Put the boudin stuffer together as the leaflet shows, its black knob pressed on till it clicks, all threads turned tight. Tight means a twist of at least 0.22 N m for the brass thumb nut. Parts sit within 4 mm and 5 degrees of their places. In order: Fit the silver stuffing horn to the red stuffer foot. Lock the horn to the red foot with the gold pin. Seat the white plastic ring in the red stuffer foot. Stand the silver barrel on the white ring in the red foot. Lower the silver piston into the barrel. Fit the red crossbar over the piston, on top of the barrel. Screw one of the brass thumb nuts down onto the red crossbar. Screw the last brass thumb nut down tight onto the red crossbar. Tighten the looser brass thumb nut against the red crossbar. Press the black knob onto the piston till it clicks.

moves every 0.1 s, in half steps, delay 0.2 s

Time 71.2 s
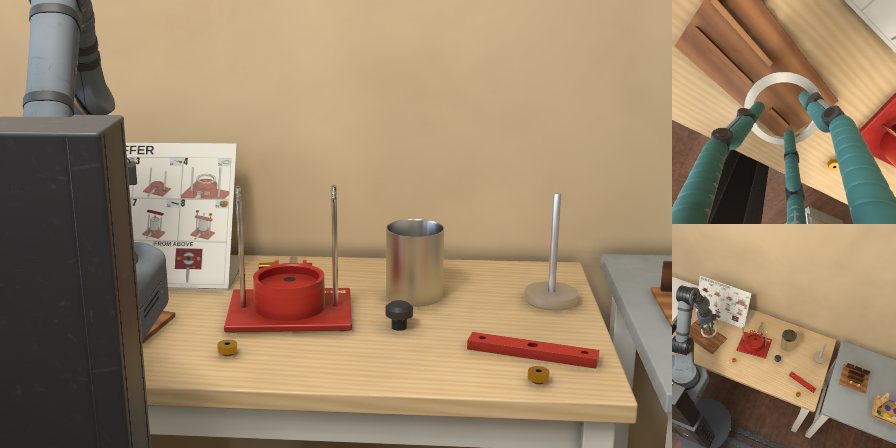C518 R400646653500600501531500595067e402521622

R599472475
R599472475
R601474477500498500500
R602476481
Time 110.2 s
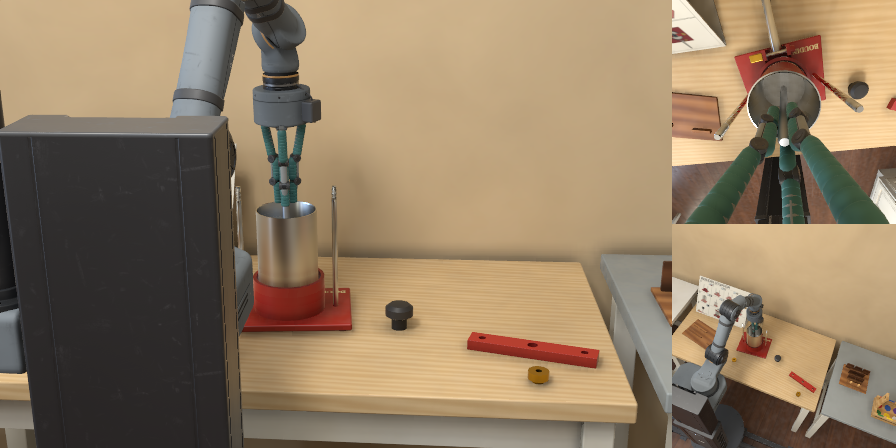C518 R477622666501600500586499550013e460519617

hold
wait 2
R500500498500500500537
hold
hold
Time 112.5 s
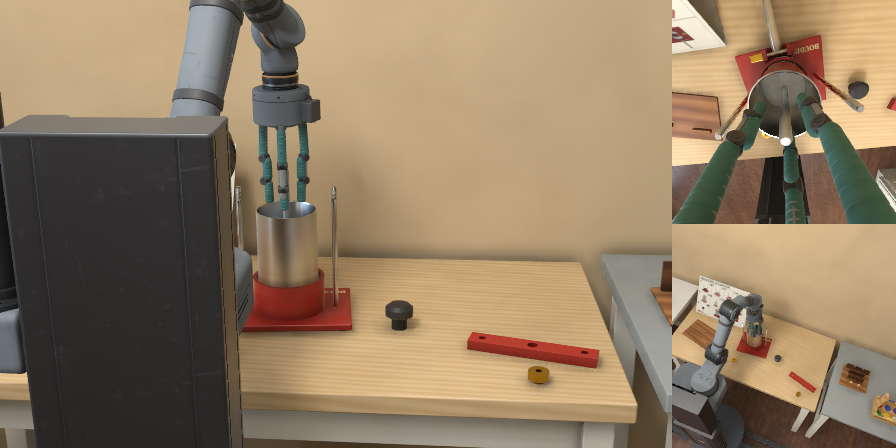C518 R476621666501600500586499550050e460519616

R504430499502502500500
R515420495507502497500
R532422488513504495500
R559436477522506490500
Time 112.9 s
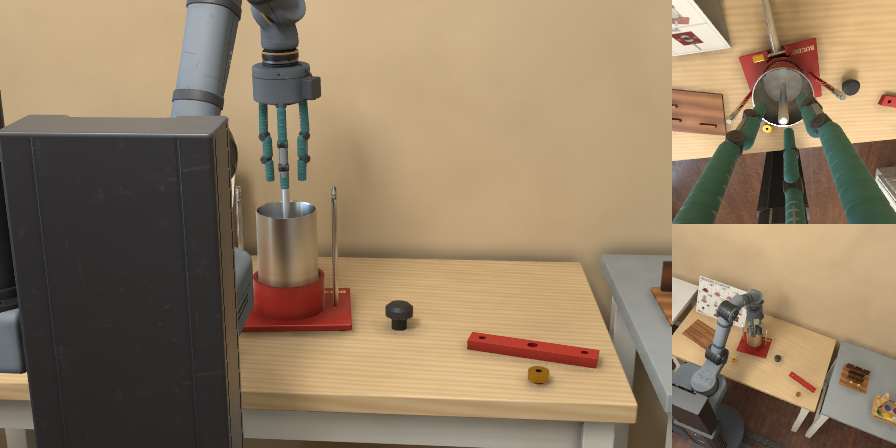C518 R478608665502600503587497550050e459516610

R580456469532508486500
R593480462535508481500
R600498459533510480500
R602510459523510481500
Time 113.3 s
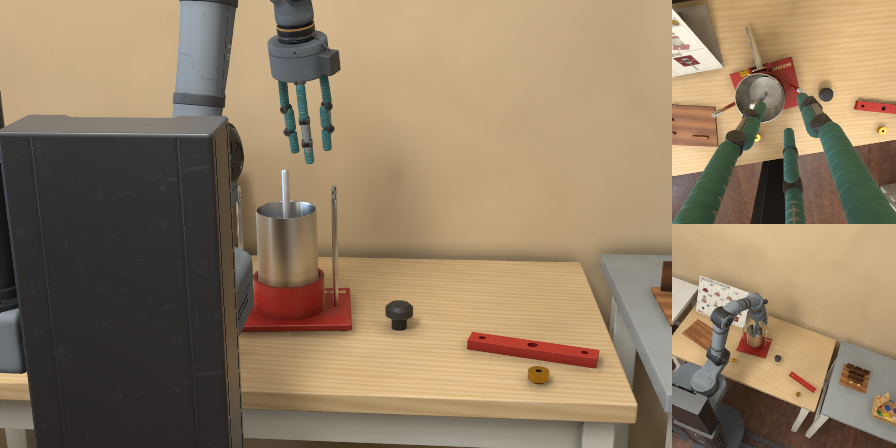C518 R494598659512596524588478543050e458510592

R604516458513510483500
R602524457506510487500
R599528455498510490500
R599530455497510493500
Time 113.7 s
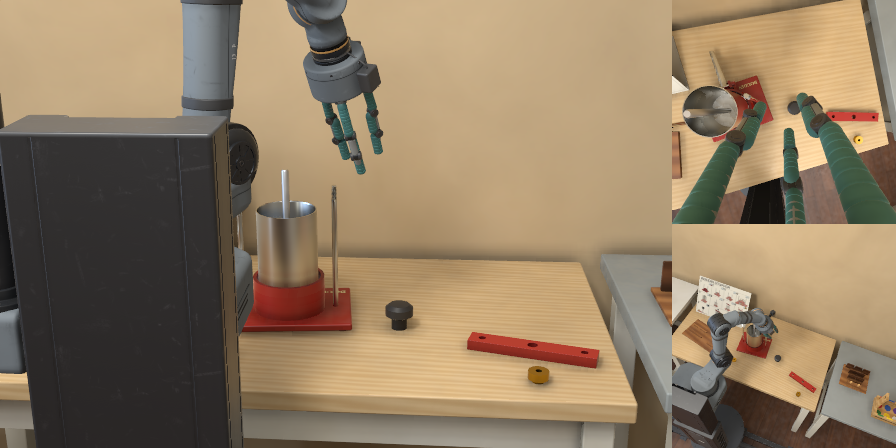C518 R516601650525590535587463533050e462510584

R599532455497510493500
R597536455497510493500
R595536456497510493500
R594540456497512494500
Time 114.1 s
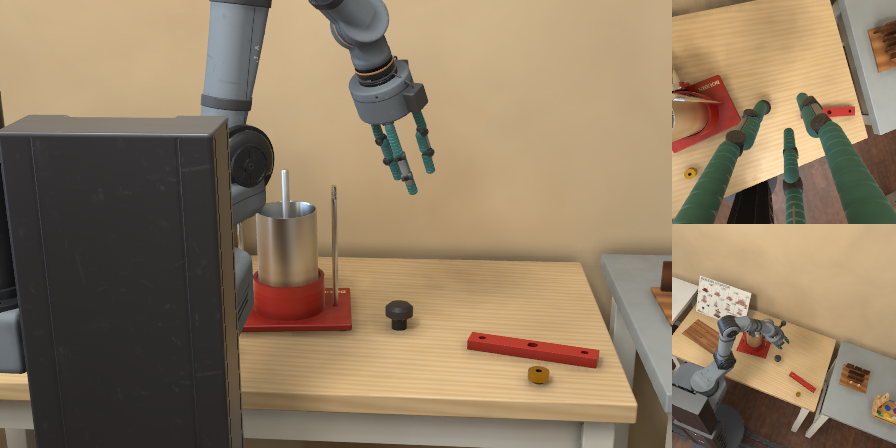C518 R537608641532590530587460527050e474511587

R592544456497512494500
R590550459495510495500
R586556461495510497500
R582562462494510503500e591534507
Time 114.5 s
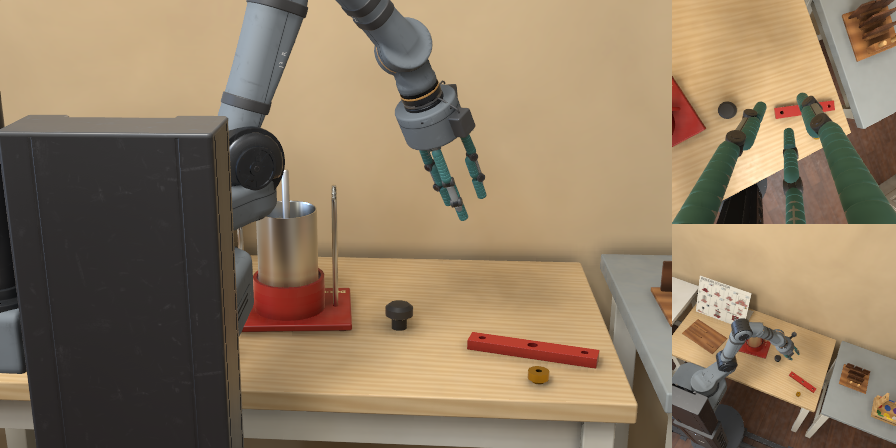C518 R557618632537589525588457522050e490515590

R577568463491508508500e595544507
R569578467490508514500
R556586473489510518500
R543590480491508518500
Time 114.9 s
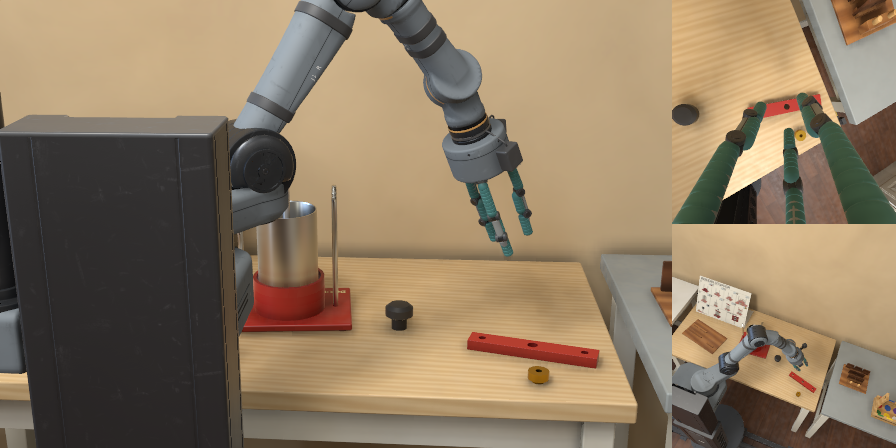C518 R575635623531594516592466518050e510524592

R530588486493506516500
R517570491496506509500
R506546497499504504500
R500522500
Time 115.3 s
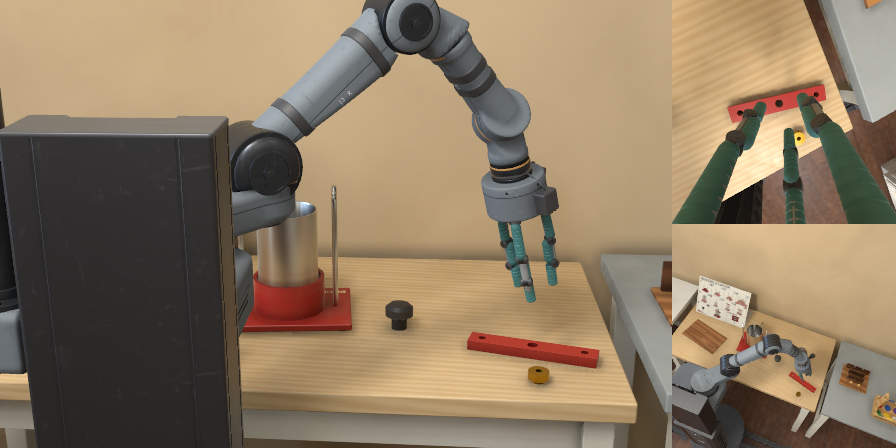C518 R581652620522597509596477514050e525539595

hold
R500500500
hold
R500502502500500500528
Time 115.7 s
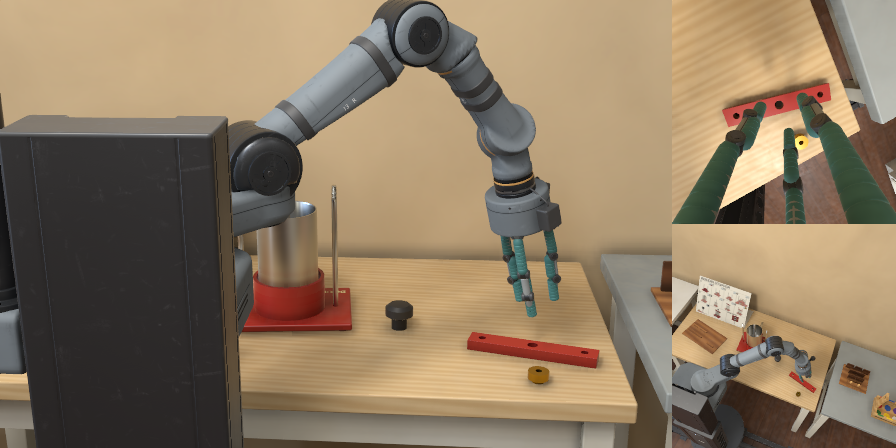C518 R581653620522597510596477514050e527541595

R500510502499500504500
R500522502496500511500
R503542504491502518500
R503558507490500522500
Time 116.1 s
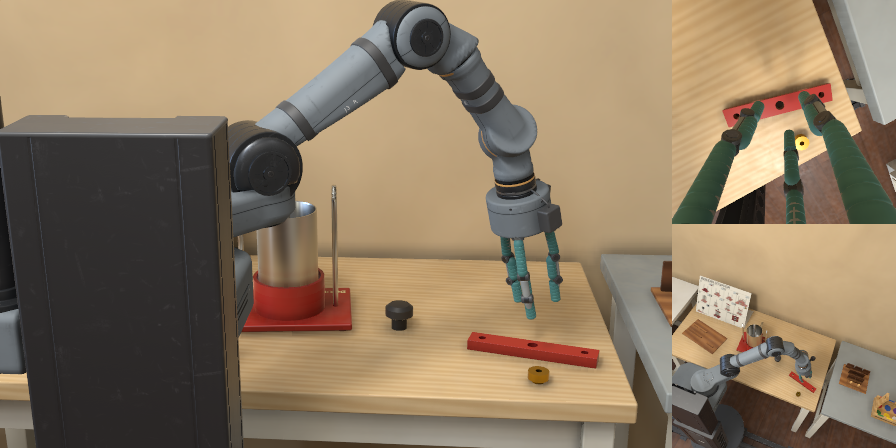C518 R581657620517598507597482514068e529543595

R503564507490500522500
R503560504493500518500
R500550502496500511500
R500538502499500504500
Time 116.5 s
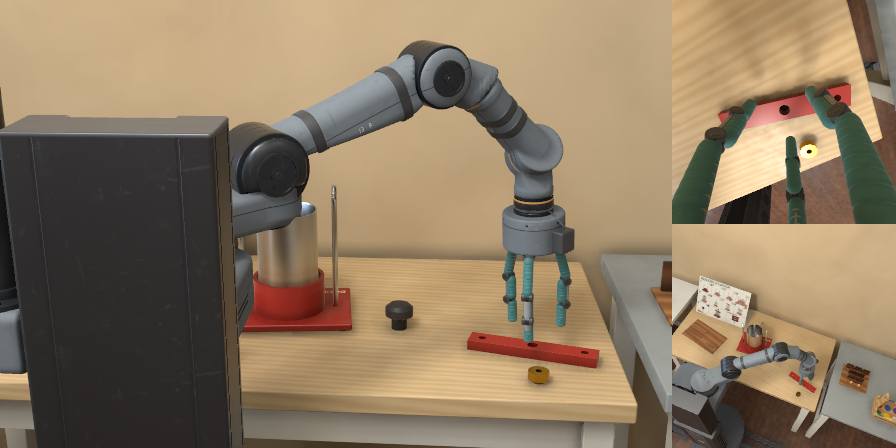C518 R582668621502600501599498515078e537561599

R501524504
R502514502
hold
hold
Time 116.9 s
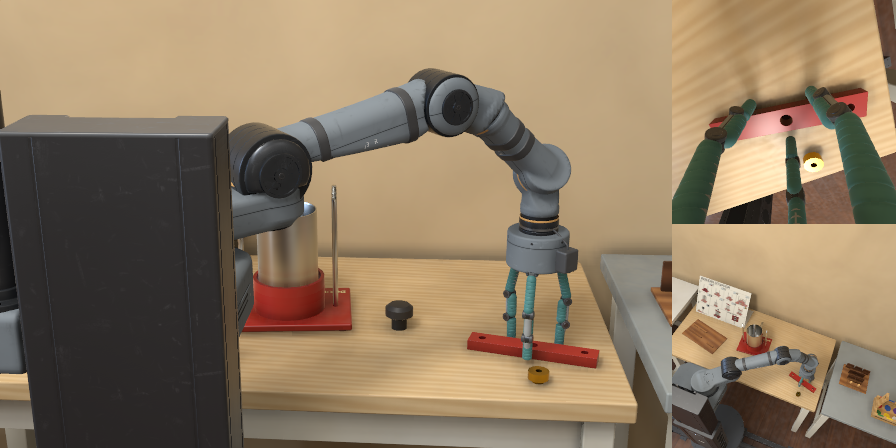C518 R582675622500600500599500515078e539567599

R500500500500500500500
R500500500
hold
R500500500500500500468
R500500500
hold
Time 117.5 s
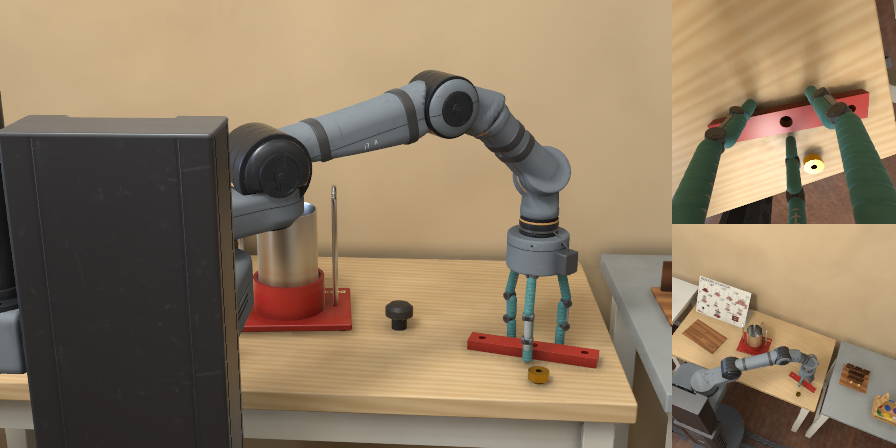C518 R582675622500600500599500515078e539567599

hold
hold
hold
hold
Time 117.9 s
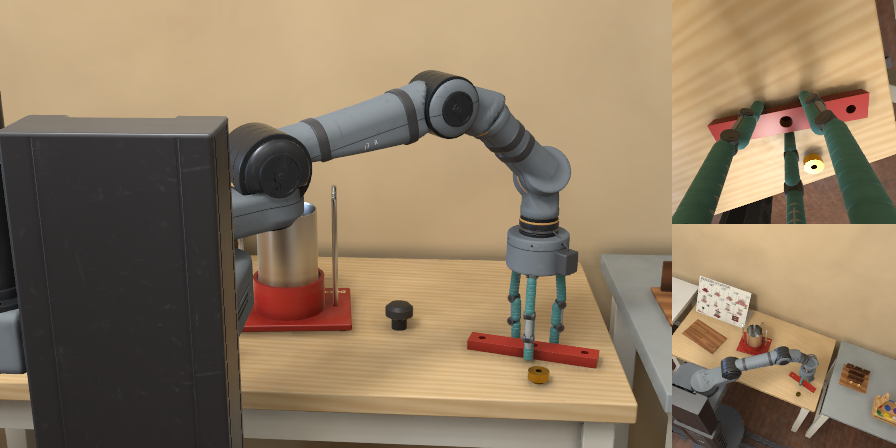C518 R582675622500600500599500515053e539567599

hold
R500500500500500500493
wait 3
R500500500500500500504
hold
hold
R500494500
R500488500
R500468500502500498500
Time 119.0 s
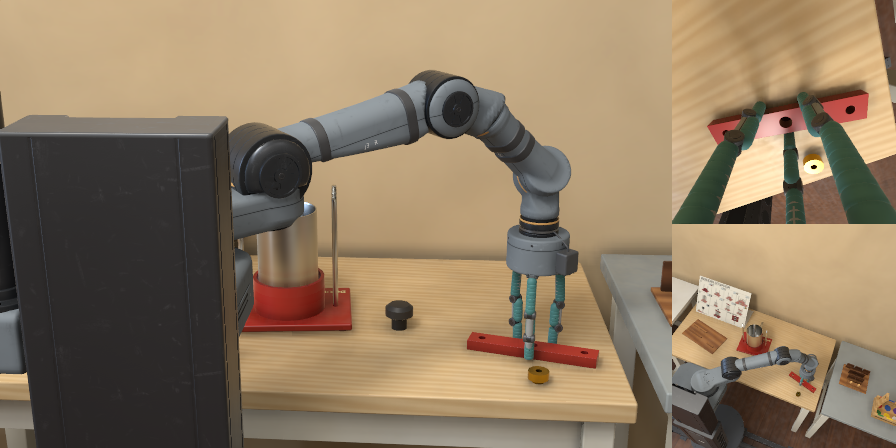C518 R582675622500600500599500515052e539567599

R496448501503498495500
R494420503506496487500
R489402506508494478500
R481392510513492471500
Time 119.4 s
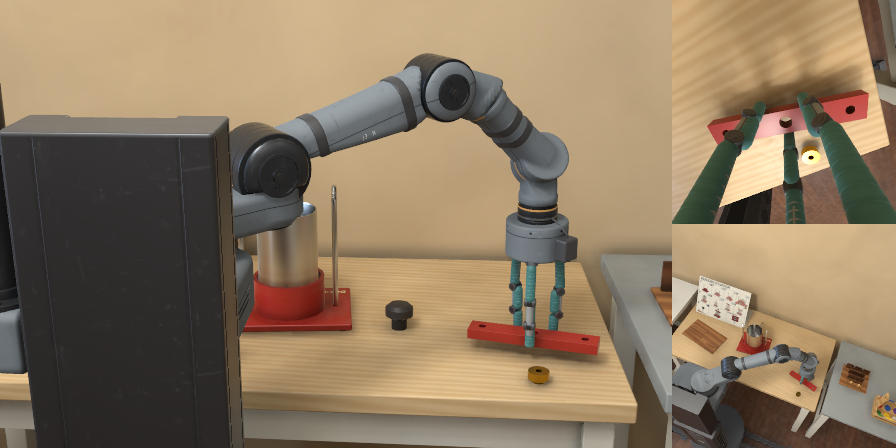C518 R582664622505600503598494516052e535556598

R470394512515492469500
R460396516513492471500
R451402519510492478500
R439410524506492489500e417430483
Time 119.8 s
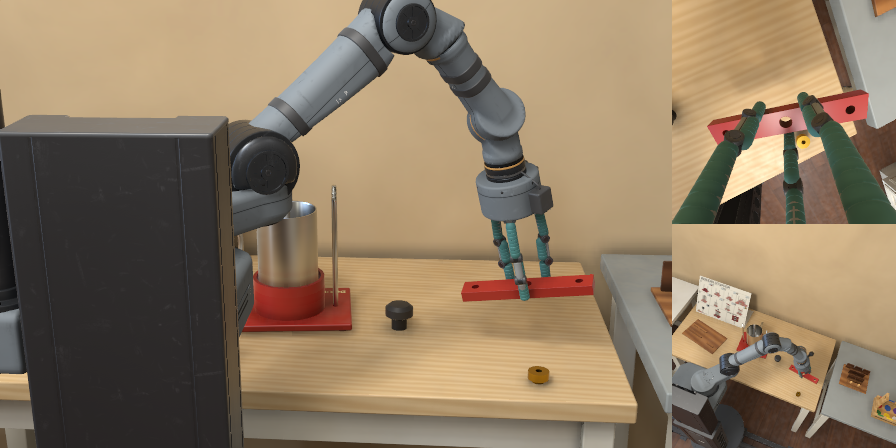C518 R576642625528595515593469520052e517531595

R429418525504492497500
R424426528500490502500
R414434532501490504500
R407442536501490504500
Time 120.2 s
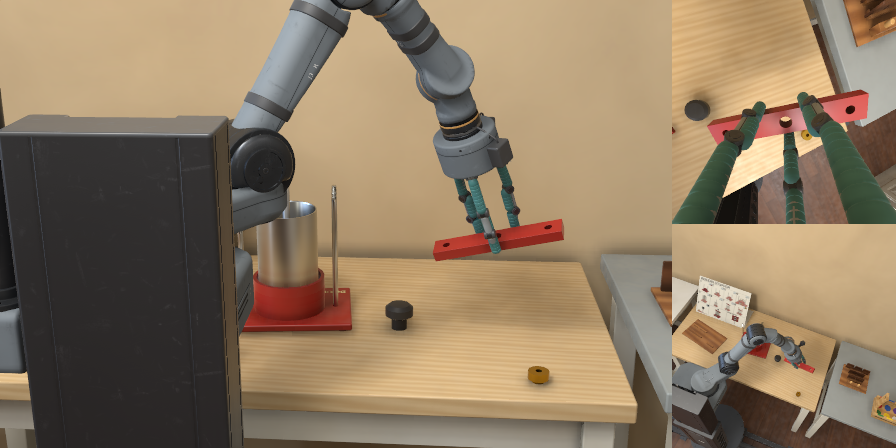C518 R561624630532593520590464524052e499518591

R405448536501490506500
R403454536501490506500
R401460537501490506500
R397466538501492506500
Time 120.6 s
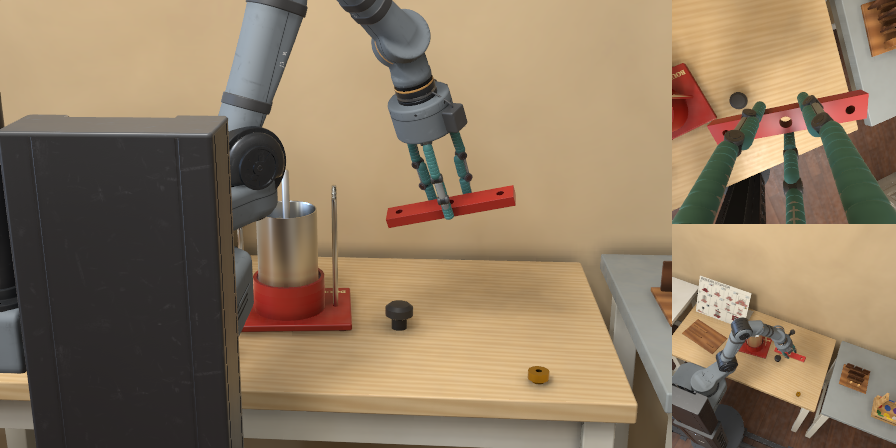C518 R541613637528593524589466530052e481512589

R396468540501490508500
R396472540501490508500
R397472538500490510500
R395474536492492514500
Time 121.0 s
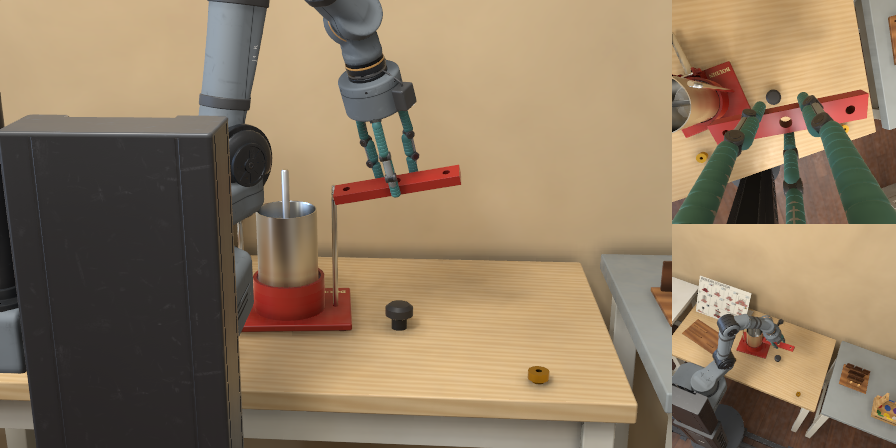C518 R519606645523594527588469535052e467510587

R393476538487490517500
R393480538479490518500
R395484536473492519500
R400492533473492517500
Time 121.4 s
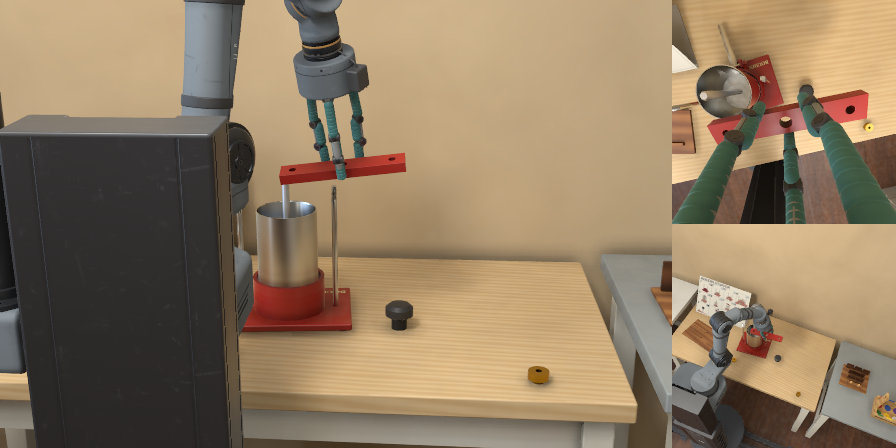C518 R494601653509598516588485544052e460510591

R410500531476492513500
R433506523485494507500
R456510514493496503500
R481506506
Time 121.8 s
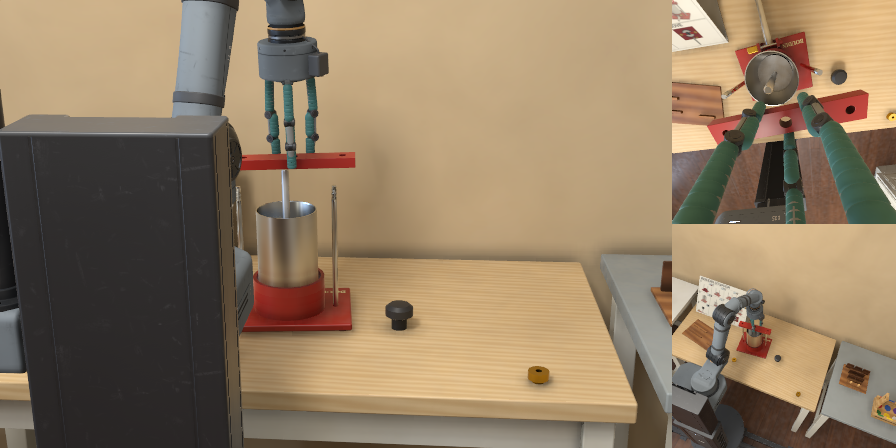C518 R478601659501600501587498549052e458513604

R496500501500500502500
hold
hold
R501498506
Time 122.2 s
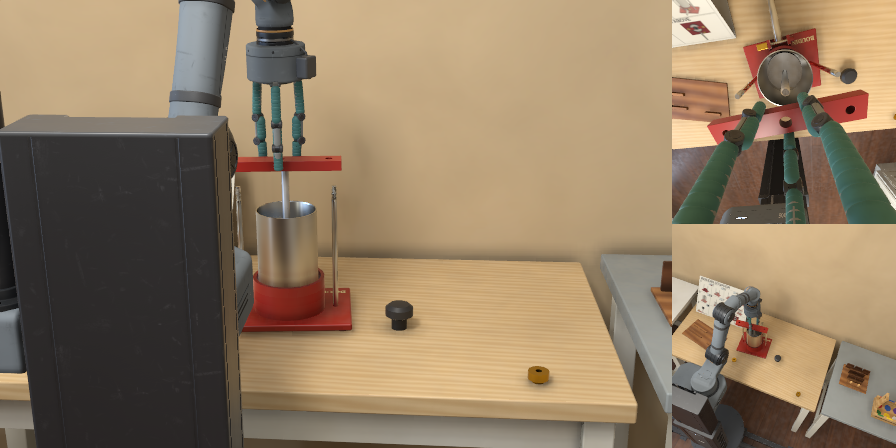C518 R475602659500600500587500550052e457513605

R503500514
R507504525498500500500
R508506533
R508506531
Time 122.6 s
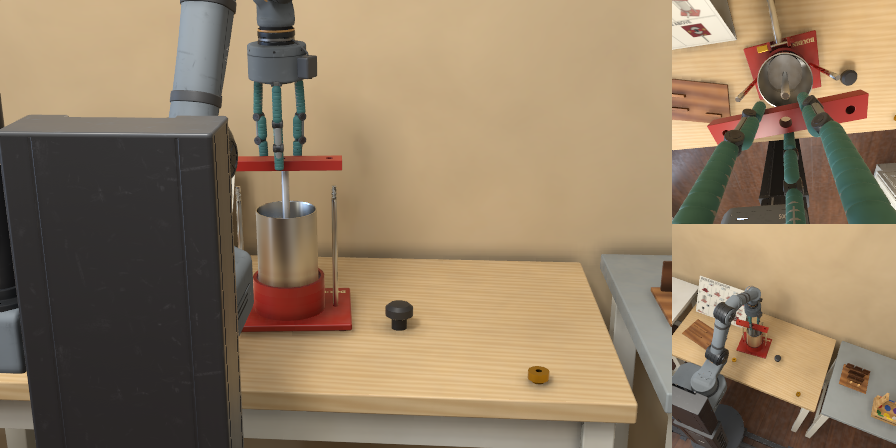C518 R476602662500600500587500550052e458515608

R506502523
R502498512
R501498504
hold
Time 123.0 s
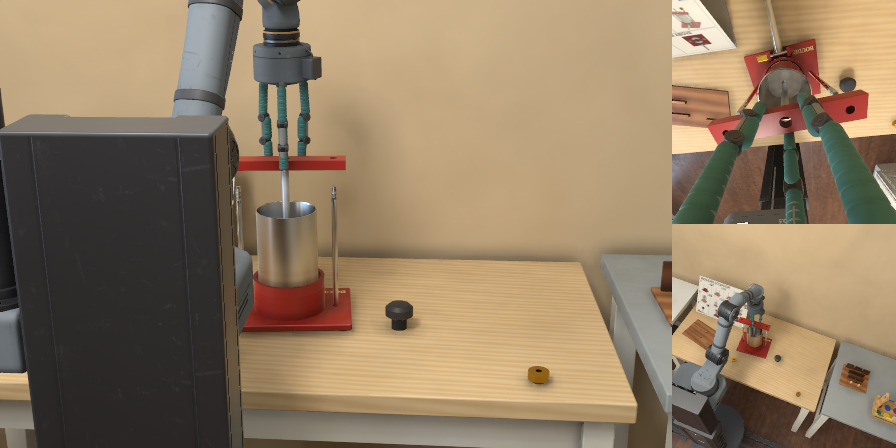C518 R477604668500600499587501550052e460517613

hold
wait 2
R500500498
R500504498
R500508500
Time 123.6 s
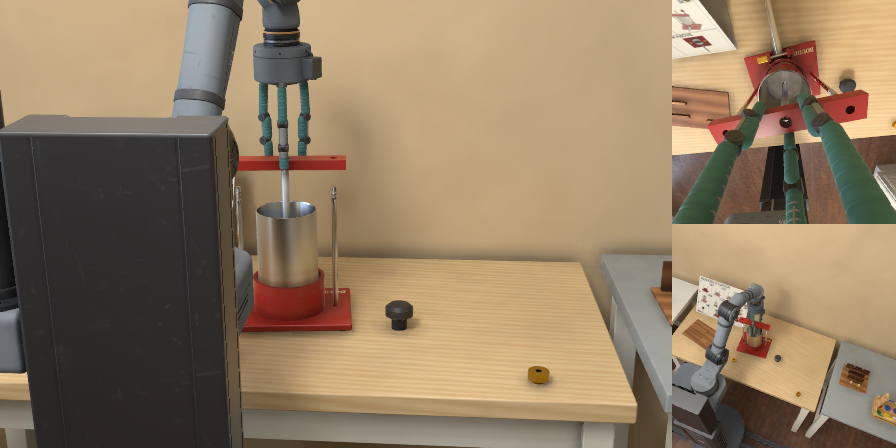C518 R477604668500600500587500550052e460517613

R500510500
R500510500
R500508500
R500508500
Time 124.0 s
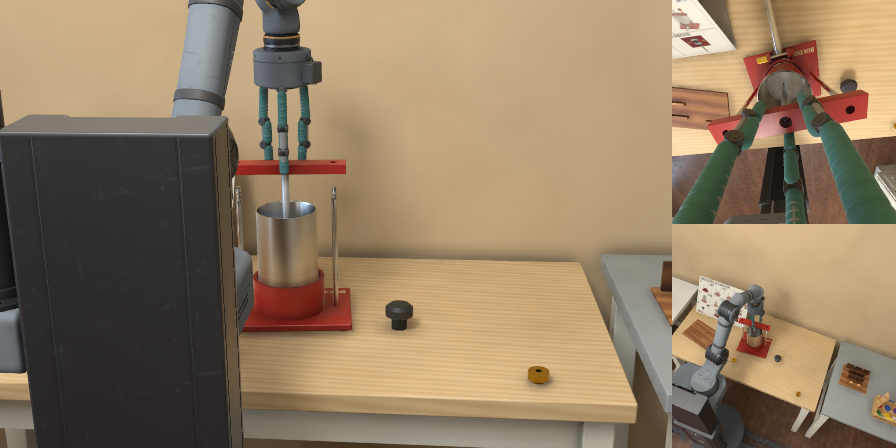C518 R477606668500600500587500550052e460517614

R500510498
R500510500
R500508500
R500508500
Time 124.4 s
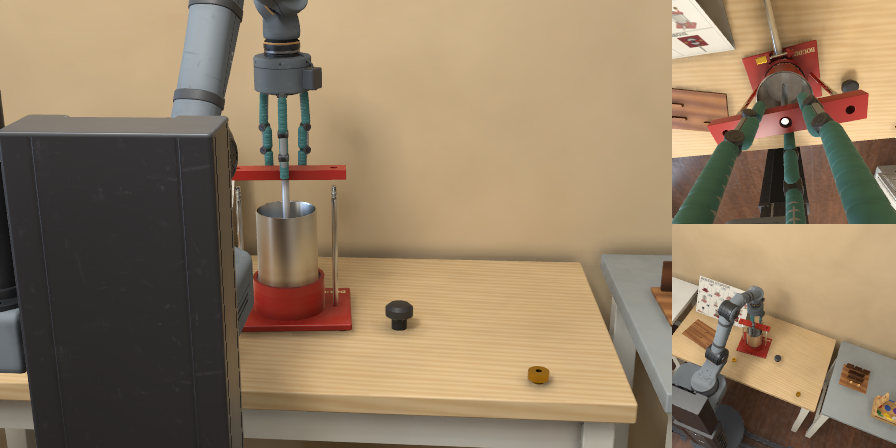C518 R477609668500600500587500550052e460518614

R502508500
R500510500
R500510500
R500510500
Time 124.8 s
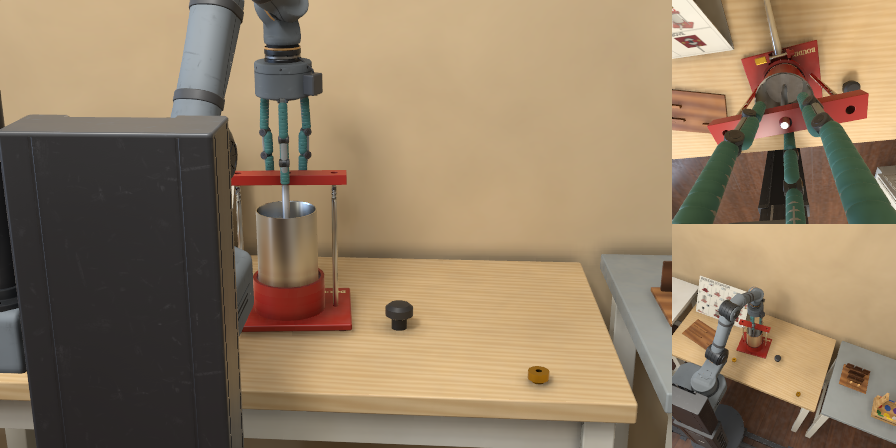C518 R477611668500600500587500550052e460518615

R500508498
R500508498
R500508500
R500510500
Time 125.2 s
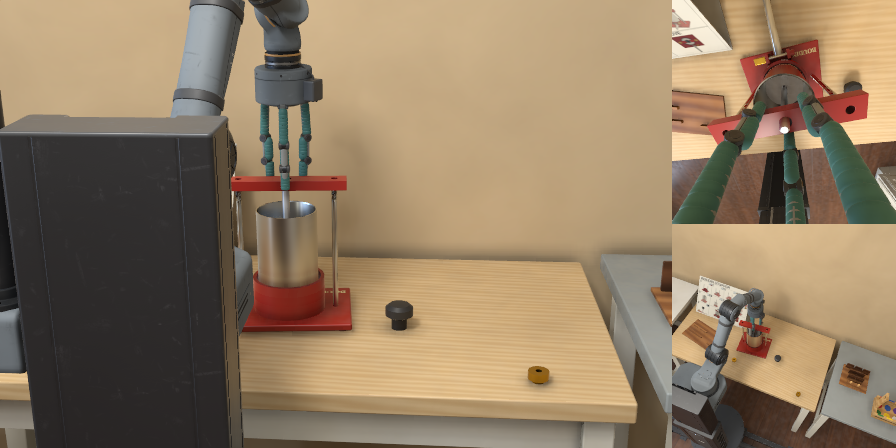C518 R477614668500600500587500550052e460519616

R500510500
R500508500
R500508498
R500510498500500498500
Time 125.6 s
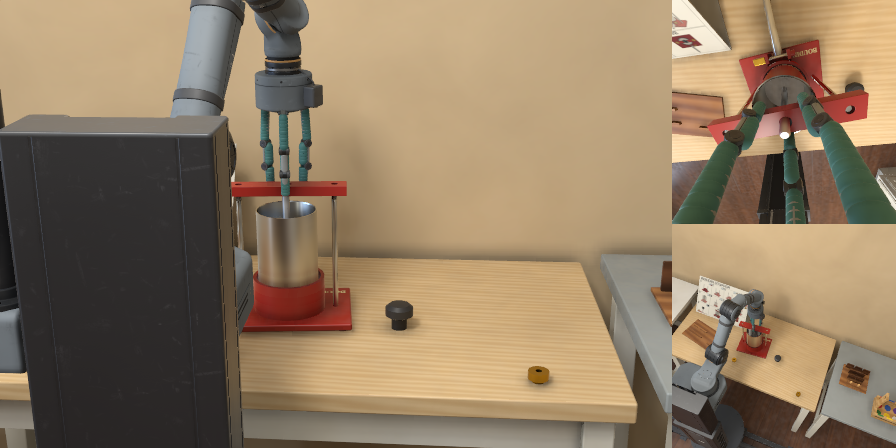C518 R477617668500600500587500550052e460519617

R500510500
R500508500
R502508500
R502510498
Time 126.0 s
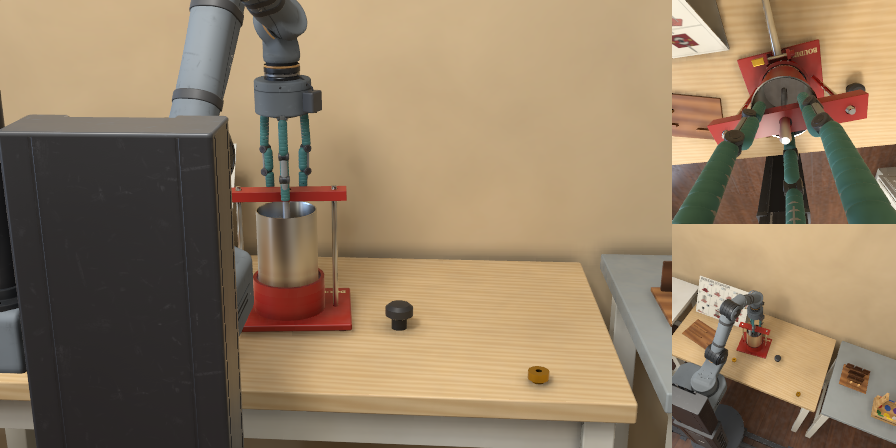C518 R477619668501600499587500550052e460520618

R500510498
R500508500
R500508500
R500508500
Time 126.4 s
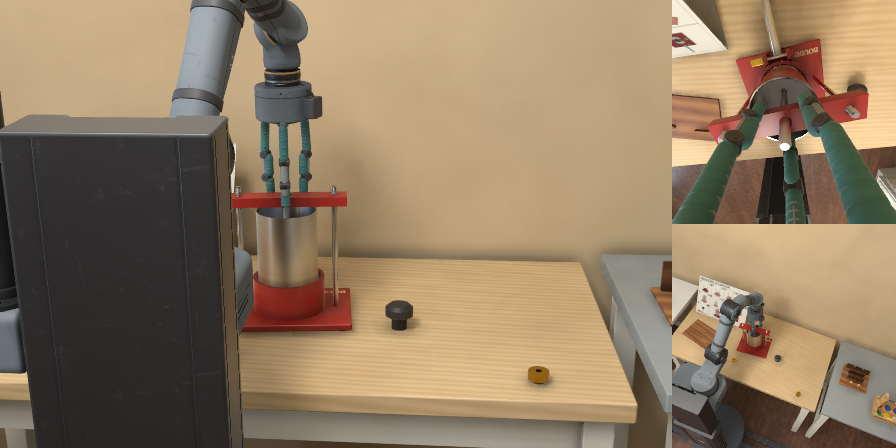C518 R477621668501600499587500550052e460520619

R500508500
R500508498
R500506498
R500506498
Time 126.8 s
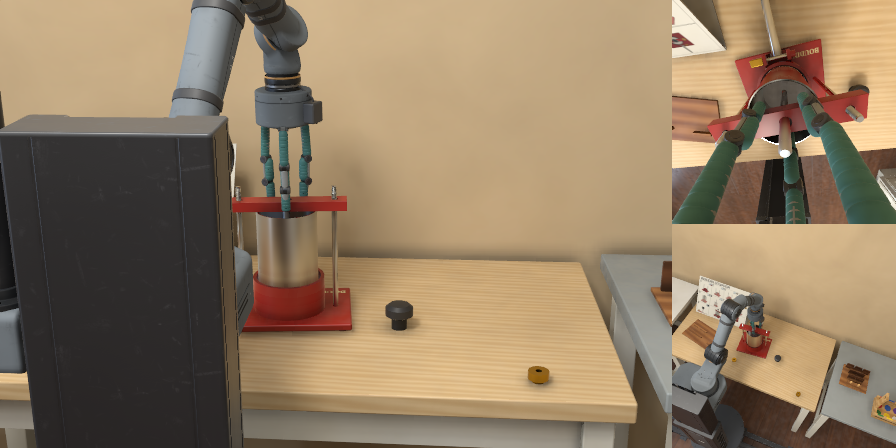C518 R477623668500600500587500550052e461521619

hold
hold
R500498500500500500500
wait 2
R500498500
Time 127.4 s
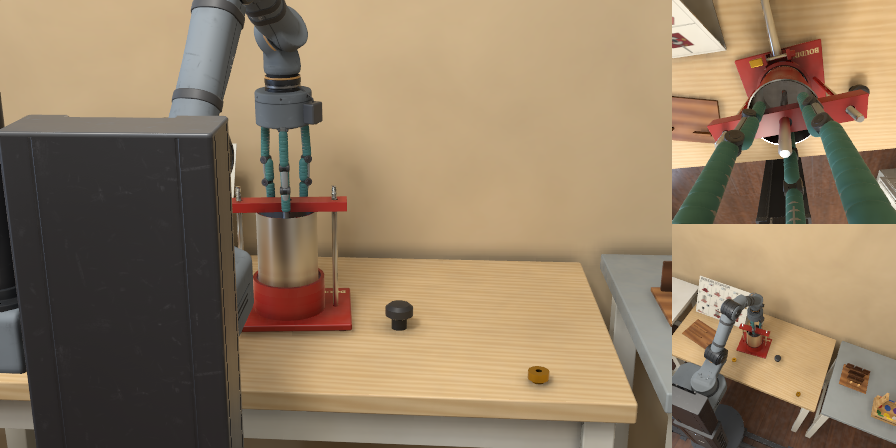C518 R477623668500600500587500550052e461521619

R500500500500500500515
hold
hold
hold
hold
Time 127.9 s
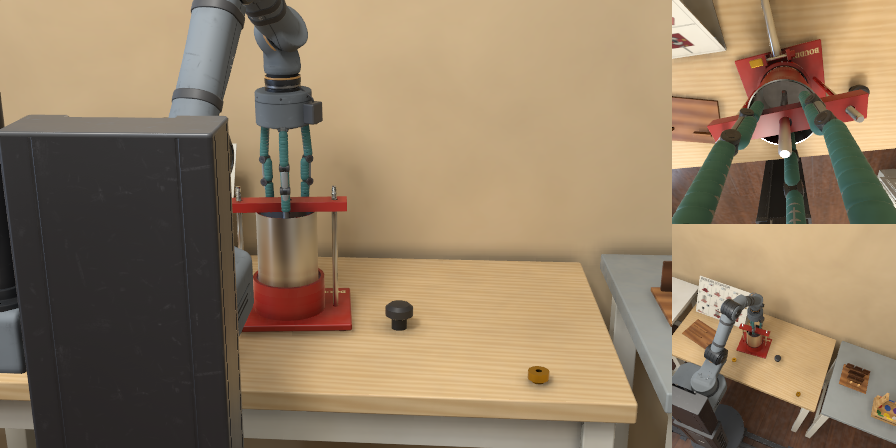C518 R477623668500600500587500550065e461521619

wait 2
R500496498
R500482498500496500500
R502464498502492500500
R506440497506486499500
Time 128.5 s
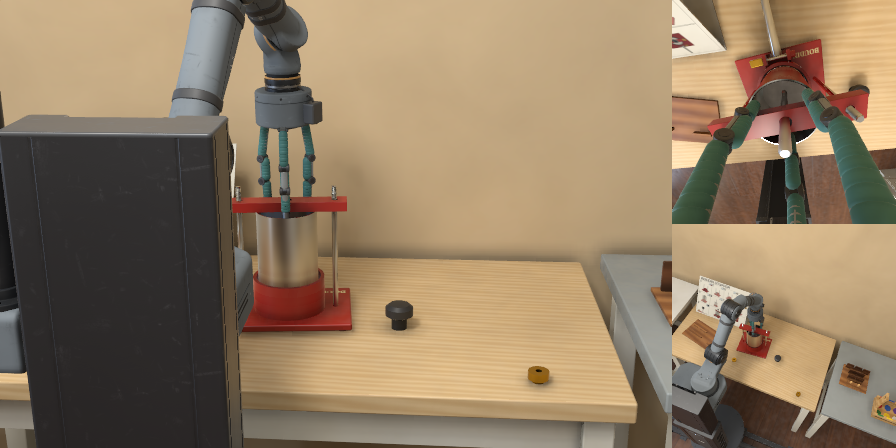C518 R477622668500600500586500550067e460520618

R511422494511476496500
R524412485517468491500
R538412477520462486500
R556428463519460484500
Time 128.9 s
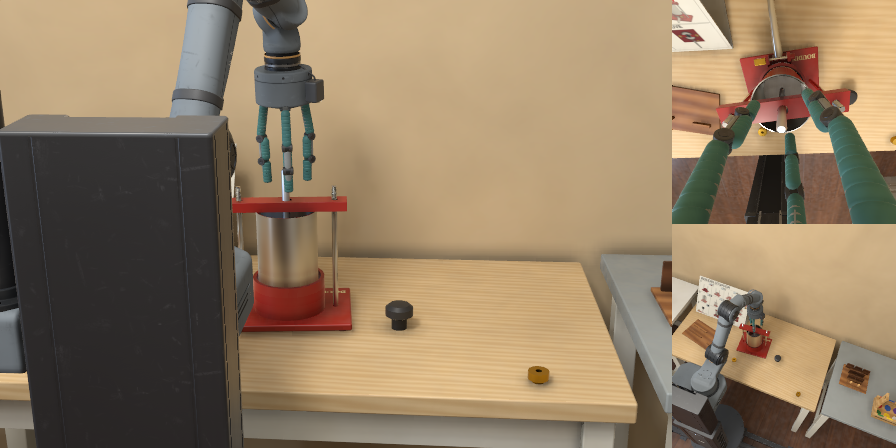C518 R479609667503600507578494562067e459514607

R570452450517460483500
R583480442509462482500
R588504437501462482500
R586524437493462483500
